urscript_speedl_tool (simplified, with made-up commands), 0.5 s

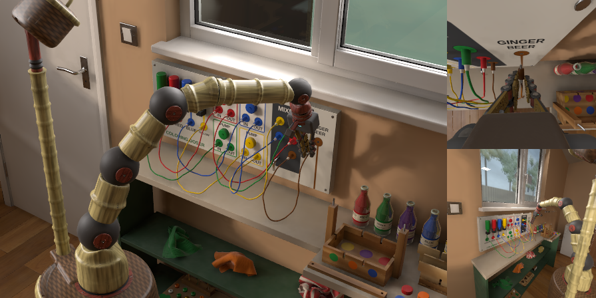R 290 1103 1900, 21 93 30, 82 0 -57, 13. Base. Camera 1346, 0 50 87, 100 0 0

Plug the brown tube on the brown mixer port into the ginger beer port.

speedl(in_tool([0.000, 0.002, 0.004, 0.00, 0.00, 0.00]), a=5)
rq_move(234)
set_base([0.000, 0.000, 0.000])
